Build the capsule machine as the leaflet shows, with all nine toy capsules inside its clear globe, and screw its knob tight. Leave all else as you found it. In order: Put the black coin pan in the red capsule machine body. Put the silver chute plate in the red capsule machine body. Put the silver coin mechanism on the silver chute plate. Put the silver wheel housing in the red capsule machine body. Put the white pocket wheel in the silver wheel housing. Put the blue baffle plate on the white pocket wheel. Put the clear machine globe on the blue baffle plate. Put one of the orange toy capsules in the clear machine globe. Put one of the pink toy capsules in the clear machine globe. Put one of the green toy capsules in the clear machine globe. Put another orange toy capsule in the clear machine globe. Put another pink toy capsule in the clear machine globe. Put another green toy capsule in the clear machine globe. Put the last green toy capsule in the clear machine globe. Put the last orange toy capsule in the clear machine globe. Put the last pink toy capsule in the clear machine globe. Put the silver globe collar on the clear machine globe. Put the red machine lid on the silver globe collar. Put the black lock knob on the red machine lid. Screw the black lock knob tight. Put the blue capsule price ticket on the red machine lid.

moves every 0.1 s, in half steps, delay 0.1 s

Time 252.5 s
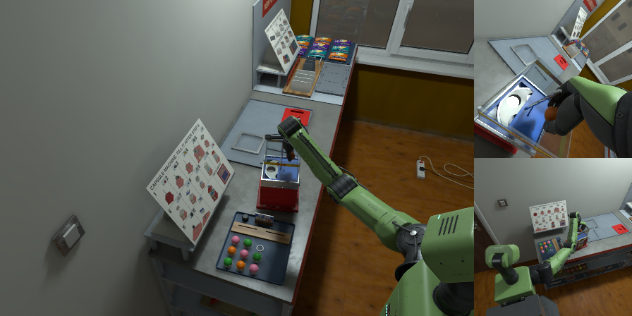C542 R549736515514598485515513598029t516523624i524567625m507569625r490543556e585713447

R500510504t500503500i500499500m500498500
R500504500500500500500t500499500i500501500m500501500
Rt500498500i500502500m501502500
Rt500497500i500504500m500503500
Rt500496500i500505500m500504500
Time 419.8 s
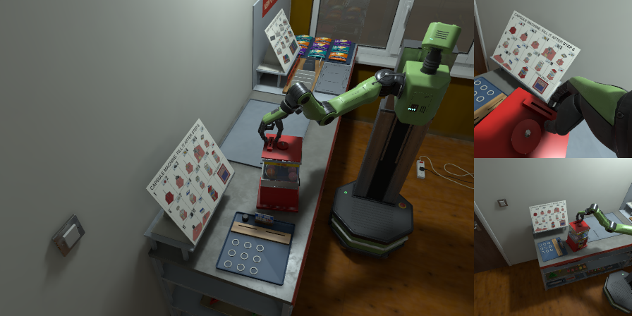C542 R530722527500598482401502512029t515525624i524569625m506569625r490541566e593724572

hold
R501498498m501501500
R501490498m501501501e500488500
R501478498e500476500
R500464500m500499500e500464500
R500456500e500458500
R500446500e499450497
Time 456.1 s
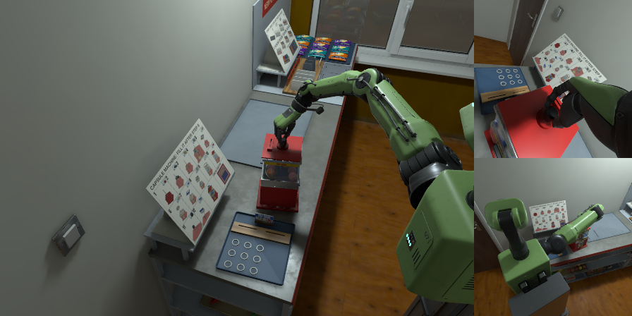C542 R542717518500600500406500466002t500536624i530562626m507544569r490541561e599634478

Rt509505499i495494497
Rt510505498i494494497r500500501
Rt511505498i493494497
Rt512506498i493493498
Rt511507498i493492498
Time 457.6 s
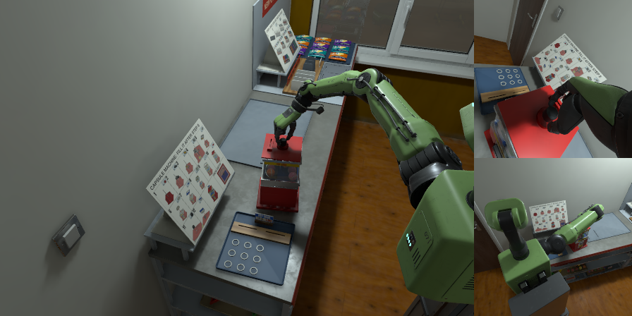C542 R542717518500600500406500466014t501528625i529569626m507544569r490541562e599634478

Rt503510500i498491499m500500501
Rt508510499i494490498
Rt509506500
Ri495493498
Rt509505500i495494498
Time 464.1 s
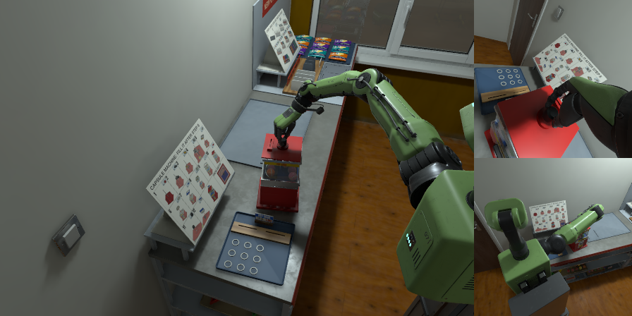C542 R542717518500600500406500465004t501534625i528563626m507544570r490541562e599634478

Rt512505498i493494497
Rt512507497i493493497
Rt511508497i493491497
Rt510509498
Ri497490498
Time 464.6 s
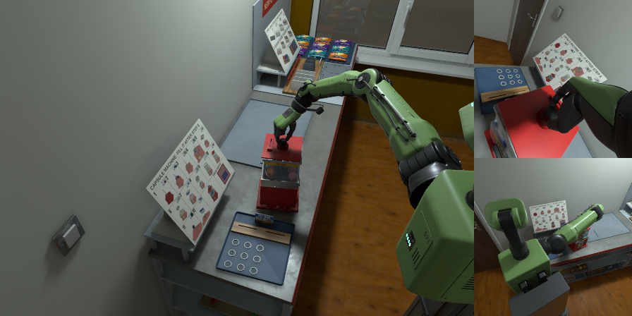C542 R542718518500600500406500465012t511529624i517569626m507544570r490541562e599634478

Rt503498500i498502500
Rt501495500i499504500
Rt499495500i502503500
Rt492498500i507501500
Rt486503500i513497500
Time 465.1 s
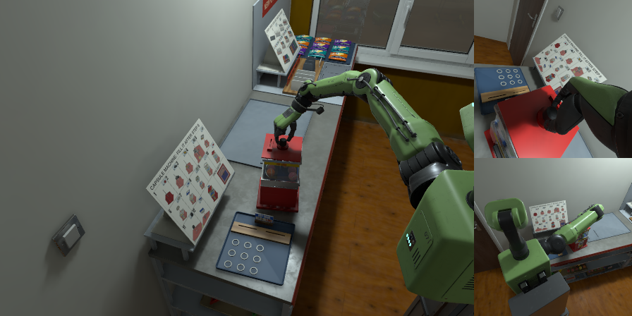C542 R542717518500600500406500466019t514524625i516573626m507544570r490541562e599634478

Rt484507500i514493500
Rt490509500i510492500
Rt498509499i502492499
Rt506511499i497490498
Rt508510499i494490498
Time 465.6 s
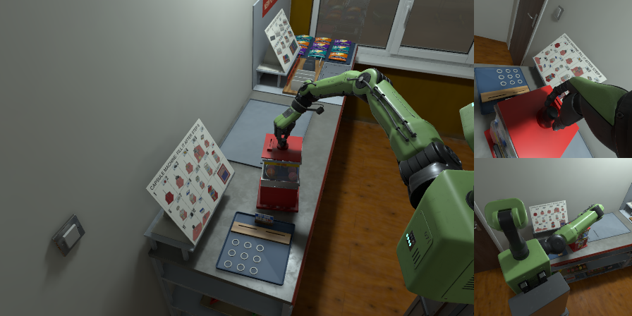C542 R542717518500600500406500466004t498535624i531563626m507544570r490541562e599634478

Rt508505500i495492499
Rt508505500i495493498
Rt510505499i495494497
Rt511505498i494494497
Rt512505498i493494497
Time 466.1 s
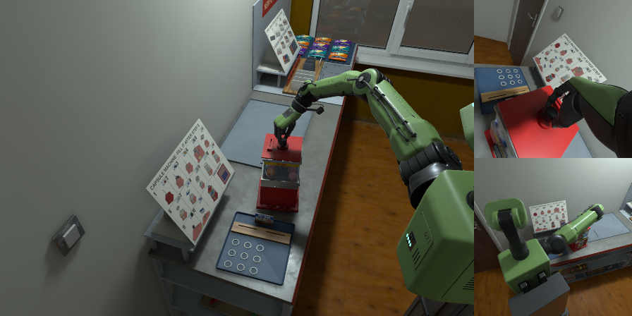C542 R542717518500600500406500465005t502534624i528564626m507544570r490541562e599634478

Rt511506498i492493498
Rt511507498i493492498
Rt510508498i494491498
Rt508509497
Rt503498500i497500500
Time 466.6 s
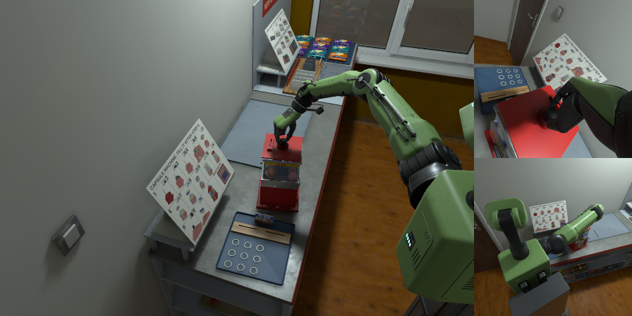C542 R542718518500600500406500465012t513529625i516569626m507544570r490541562e599634478

Rt502495500i499503500
Rt501495500i500504500
Rt496497499i505502499
Rt488501500i511499500
Rt484506500i515494500
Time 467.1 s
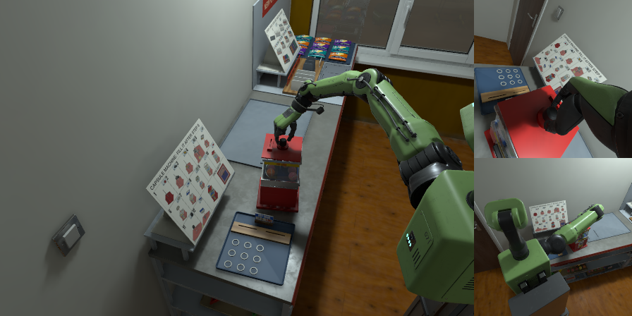C542 R542717518500600500406500466019t512524624i518572626m507544570r490541562e599634478

Rt486508500i513493500
Rt494509500i505492499
Rt503510499i498491498
Rt508511499i494489498
Rt509506500
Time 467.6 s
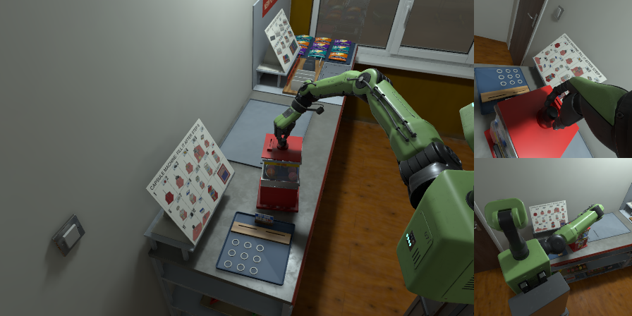C542 R542717518500600500406500466003t499536624i531562625m507544570r490541562e599634478

Ri495493499
Rt509505500i495494498
Rt510505499i494494498
Rt511505498i493494497
Rt512506498i492494497
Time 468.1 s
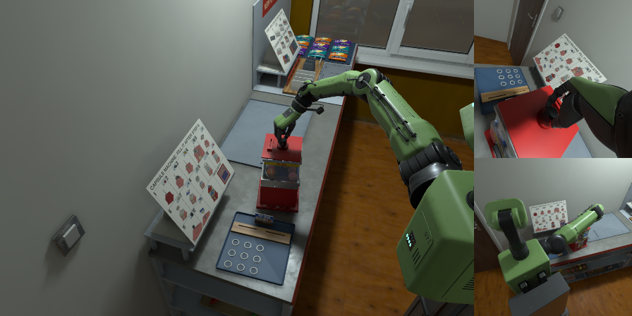C542 R542717518500600500406500465006t503533625i527565626m507544570r490541562e599634478

Rt512507497i493493497
Rt511508497i494491497
Rt509509497i495490497
Rt504499500i496500500
Rt502497500i498502500
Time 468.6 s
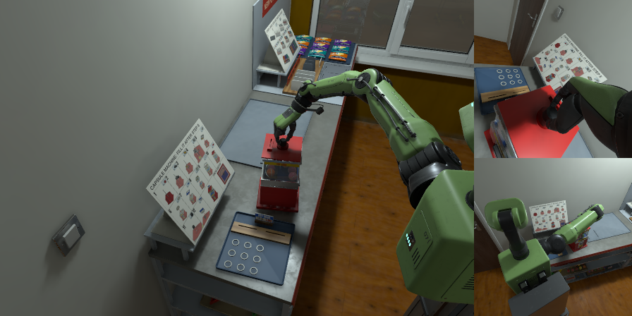C542 R542718518500600500406500465013t514529624i515569626m507544570r490541562e599634478

Rt501495500i499504500
Rt498496500i502503500
Rt491499500i508500500
Rt485504500i514496500
Rt485508500i515492500
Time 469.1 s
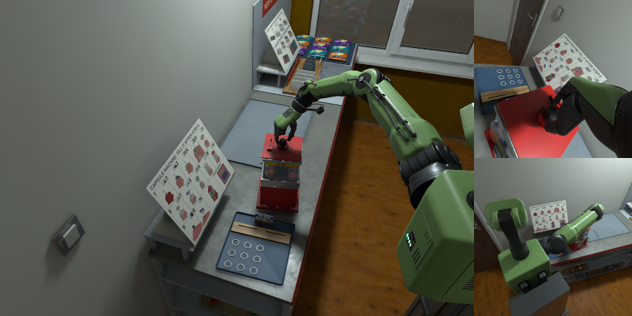C542 R542717518500600500406500466019t509524624i520572626m507544570r490541562e599634478

Rt491509500i509492500
Rt500509500i501491499
Rt506511499i495490498
Rt508510499i494490498
Rt508505499i495493498
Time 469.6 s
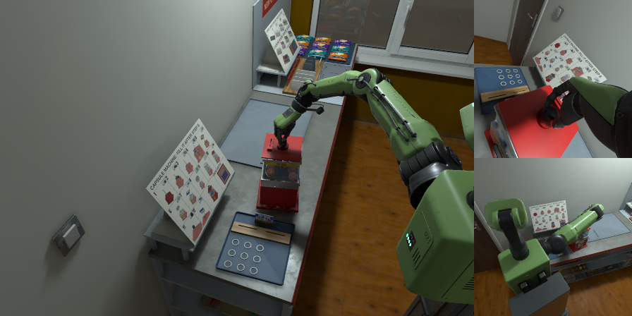C542 R542717518500600500406500466002t499536624i530562626m507544570r490541562e599634478

Rt509505500
Rt510504499i495494497
Rt510505498i493494497
Rt511505498i492494497
Rt512506498i493493498
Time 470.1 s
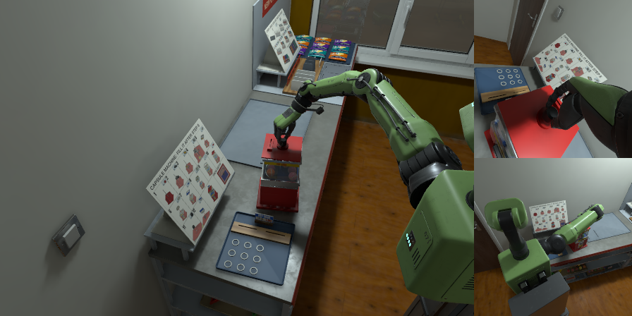C542 R542718518500600500406500465008t504532624i525566626m507544570r490541562e599634478

Rt511508498i493492498
Rt510509498i495491498
Ri497490497
Rt503498500i498501500
Rt502495500i499504500
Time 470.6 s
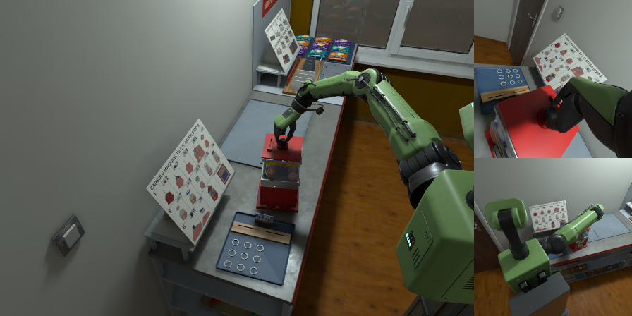C542 R542718518500600500406500465012t514529625i516569626m507544570r490541562e599634478

Rt500495500i500503500
Rt494497499i505501499
Rt487502499i512498499
Rt484506500i515494500
Rt488508500i511492500
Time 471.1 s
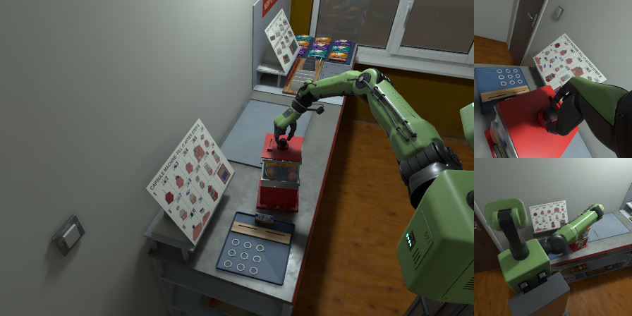C542 R542717518500600500406500466017t505526624i524571625m507544570r490541562e599634478

Rt496509500i504492500
Rt504510500i497491499
Rt508511499i494490498
Rt509506500i495492498
Ri496493498
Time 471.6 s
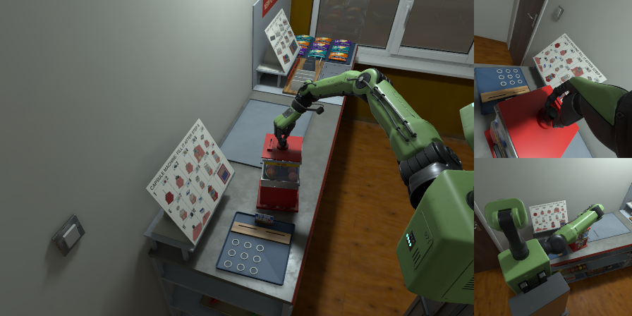C542 R542717518500600500406500466003t499536624i529562626m507544570r490541562e599634478

Rt509505499i495494498
Rt510505499i494494498
Rt511505498i493494497
Rt512506498i493493497
Rt512507497i493492497
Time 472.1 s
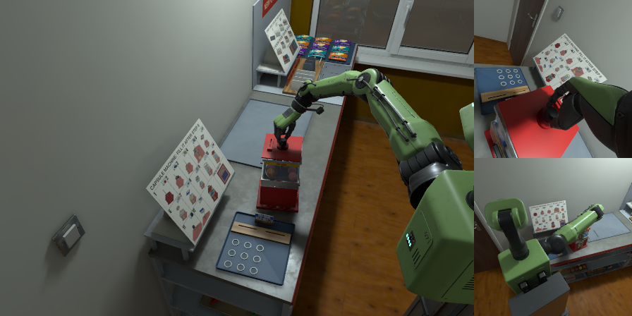C542 R542717518500600500406500465009t505532624i524566626m507544570r490541562e599634478

Rt511508497i494491497
Ri496490498
Rt504499500i497500500
Rt502496500i498503500
Rt501495500i499504500
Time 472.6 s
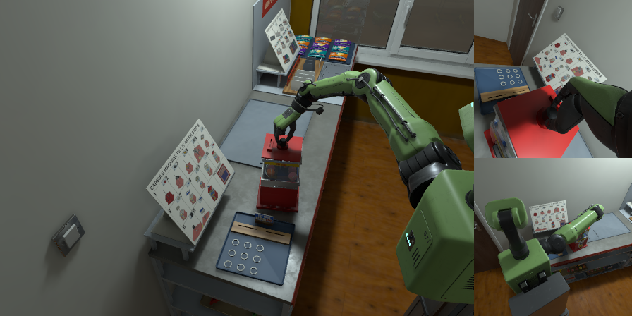C542 R542717518500600500406500465014t514528624i515570626m507544570r490541562e599634478

Rt497497500i503502500
Rt490500500i510499500
Rt485505500i515495500
Rt485508500i514493500
Rt493508500i507492499
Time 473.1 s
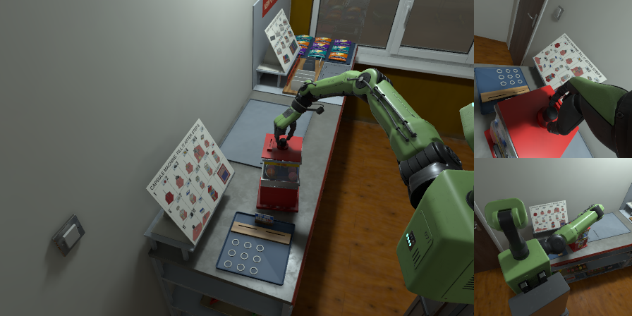C542 R542717518500600500406500466015t502527624i528570626m507544570r490541562e599634478

Rt501509500i499491499
Rt507511499i494490498
Rt508510499i494490498
Rt508506499i495493498
R500500500t509505500
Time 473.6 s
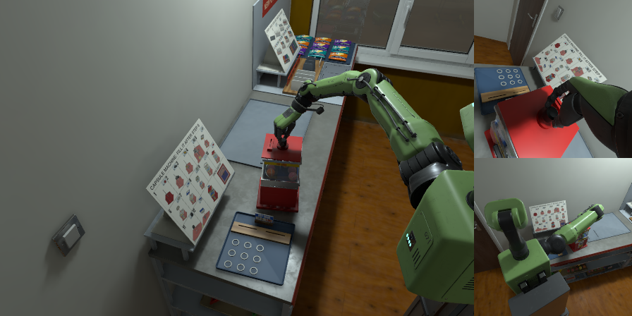C542 R542717518500600500406500466003t500536624i529562626m507544570r490541562e599634478

Rt510504499i494494497
Rt511505498i493494497
Rt512505498i493494497
Rt512507498i493493498
Rt511508498i494491498
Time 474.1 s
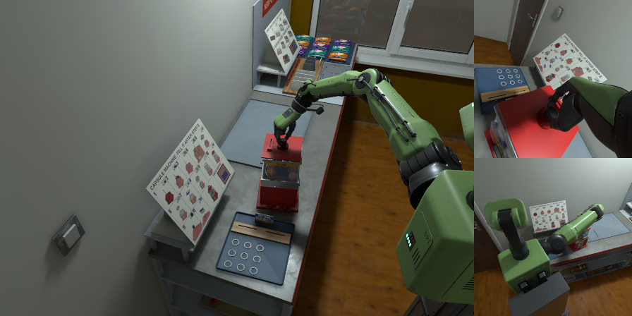C542 R542718518500600500406500465010t506531624i522567626m507544570r490541562e599634478

Rt510509498i495490498
hold
Rt503497500i498501500
Rt501495499i499504499
Rt499495499i501504499
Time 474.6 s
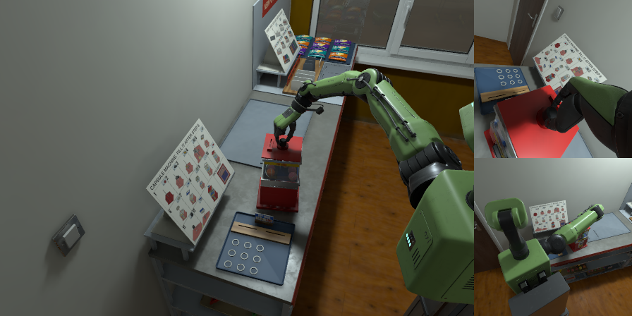C542 R542717518500600500406500465015t514528625i515570626m507544570r490541562e599634478

Rt493498500i507501500
Rt486503500i513497500
Rt484507500i515493500
Rt489509500i510492500
Rt498509500i502492500
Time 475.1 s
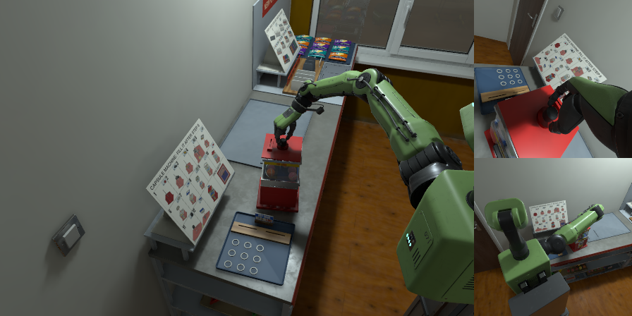C542 R542717518500600500406500466012t499529624i530568626m507544570r490541562e599634478

Rt506510499i496490498
Rt509510499i494489498
Rt508505500i495492498
Rt508505500i495493498
Rt510505499i495494497
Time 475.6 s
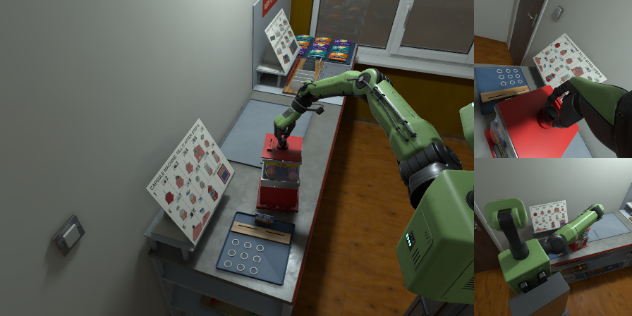C542 R542717518500600500406500466003t500535624i529562626m507544570r490541562e599634478

Rt511505499i494494498
Rt511505498i493494497
Rt511506498i492493498
Rt511507497i493492497
Rt510509497i494491497
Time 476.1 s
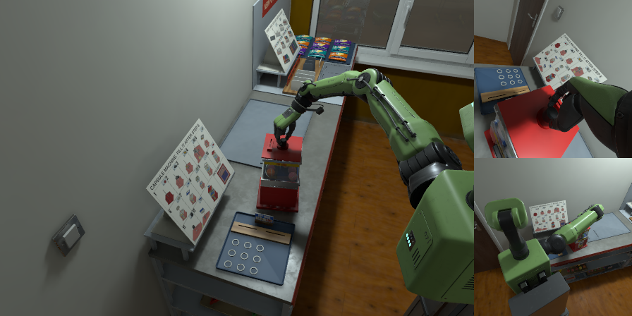C542 R542718518500600500406500465011t508530624i520568626m507544570r490541562e599634478

Rt509509497
Rt504499500i498500500
Rt501496500i499503500
Rt500495500i500504500
Rt495497500i504502500
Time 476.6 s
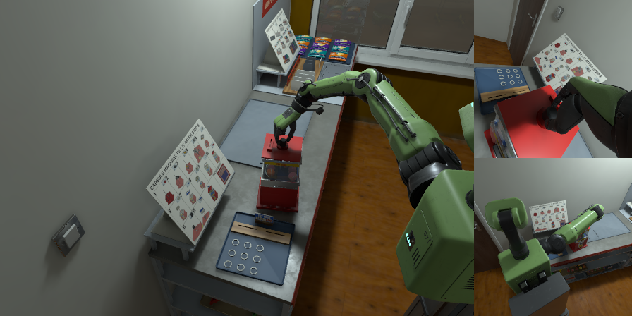C542 R542717518500600500406500466016t515527624i515571626m507544570r490541562e599634478

Rt489501500i511498500
Rt484506500i515494500
Rt486508500i513492500
Rt494508500i505492500
Rt503510500i498491499
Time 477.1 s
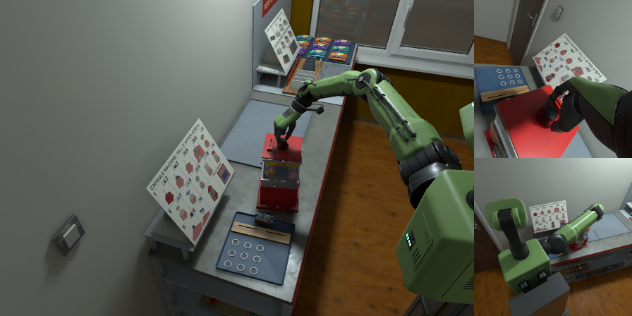C542 R542717518500600500406500466010t497530625i532566626m507544570r490541562e599634478

Rt508511499i494490498
Rt509507500
hold
Rt509505499i495493497
Rt510504498i494494497
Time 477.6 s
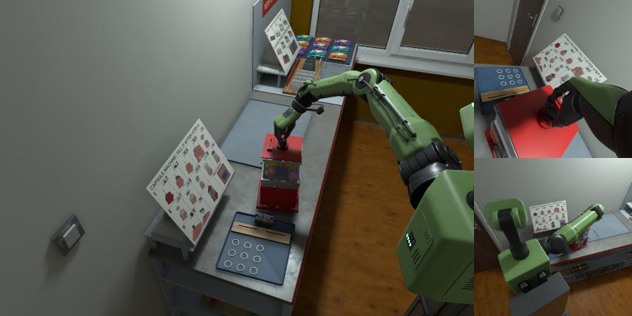C542 R542717518500600500406500465003t500535625i529563626m507544570r490541562e599634478

Rt511505498i493494497
Rt512506498i493493498
Rt512507498i493492498
Rt511508498i493491498
Rt510509497i495490497
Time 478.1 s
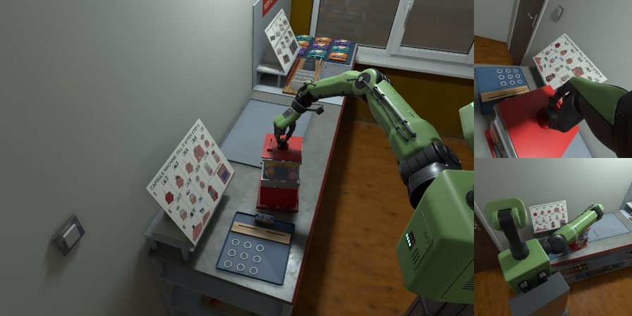C542 R542718518500600500406500465011t509530624i520568626m507544570r490541562e599634478

Rt504499499i496500499
Rt502497499i498502499
Rt501495500i499504500
Rt498496500i503502500
Rt491499500i509500500
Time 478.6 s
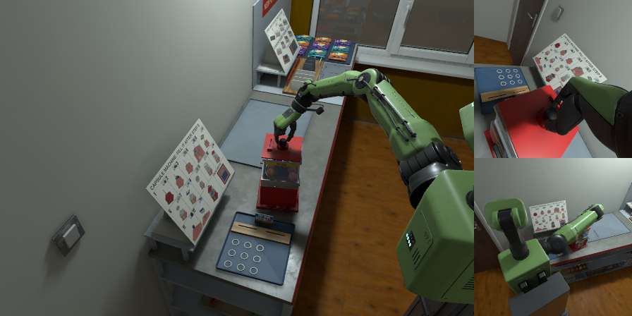C542 R542717518500600500406500466018t515525624i514572626m507544570r490541562e599634478

Rt485504500i514496500
Rt485508500i515493500
Rt491509500i509492500
R501500498t500509500i501491499
Rt506510499i495490498
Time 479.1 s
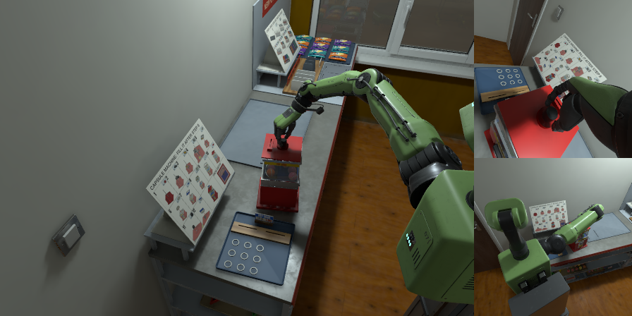C542 R542717518500600500406500466008t497532624i532565626m507544570r490541562e599634478

Rt508510499i493490498
Rt508506500i495493498
Rt509505500i495494498
Rt510505499i495494497
Rt511505499i494494498
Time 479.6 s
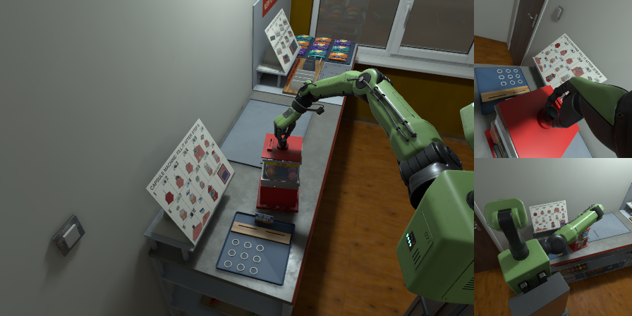C542 R542717518500600500406500465004t501534624i528563626m507544570r490541562e599634478

Rt511505498i493493497
Rt511506498i492493498
Rt511507497i493492497
Rt510509497i494491497
Rt508510497
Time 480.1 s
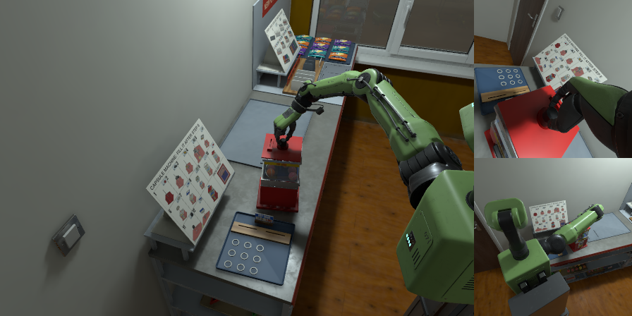C542 R542718518500600500406500465012t511529624i518569626m507544570r490541562e599634478

Rt503498500i498501500
Rt501495500i500503500
Rt499495500i501503500
Rt494497500i506501500
Rt487502500i512498500
